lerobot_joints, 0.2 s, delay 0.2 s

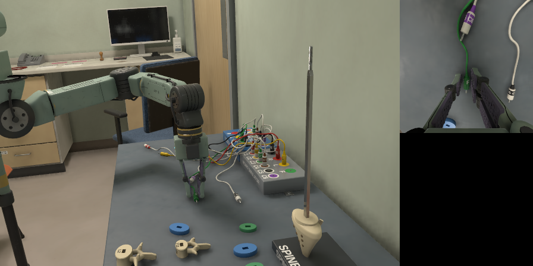R joints -31 96 89 101 -98 -86 23, 709 -187 782, 0 -7 -100, 100 -4 0, 19. Torso joints 568. Base. Camera 608 -1082 1221, 13 94 -30, 99 -16 -6
{"j1.pos": -31.3, "j2.pos": 96.4, "j3.pos": 89.4, "j4.pos": 100.8, "j5.pos": -97.7, "j6.pos": -85.5, "j7.pos": 22.7, "grip.pos": 16, "t1.pos": 568.1, "forward.pos": 0.0, "left.pos": 0.0, "turn_left.pos": 0.0}

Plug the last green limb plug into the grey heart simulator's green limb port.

{"j1.pos": -31.2, "j2.pos": 96.0, "j3.pos": 89.7, "j4.pos": 100.8, "j5.pos": -97.2, "j6.pos": -85.2, "j7.pos": 22.7, "grip.pos": 0, "t1.pos": 568.0, "forward.pos": 0.0, "left.pos": 0.0, "turn_left.pos": 0.0}
